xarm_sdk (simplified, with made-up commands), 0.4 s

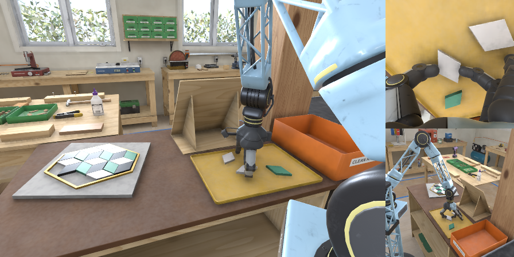R 308 -457 895, 0 0 -100, 30 -95 0, 38, tips 0 -33 158, 30 116 164, 0 28 160, -30 118 163. Base. Camera 197 210 1329, 41 -82 -39, -89 -45 1
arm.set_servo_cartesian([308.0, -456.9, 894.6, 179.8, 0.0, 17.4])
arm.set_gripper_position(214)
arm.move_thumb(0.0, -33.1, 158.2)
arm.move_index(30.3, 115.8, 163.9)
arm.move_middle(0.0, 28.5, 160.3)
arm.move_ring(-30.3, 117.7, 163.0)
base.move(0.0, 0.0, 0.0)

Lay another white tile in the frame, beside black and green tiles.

arm.set_servo_cartesian([308.5, -456.3, 910.0, 179.9, 0.0, 17.9])
arm.set_gripper_position(130)
arm.move_thumb(0.0, -31.4, 157.2)
arm.move_index(30.3, 110.8, 167.9)
arm.move_middle(0.0, 24.5, 158.7)
arm.move_ring(-30.3, 116.7, 163.7)
base.move(-0.1, -0.1, 0.0)
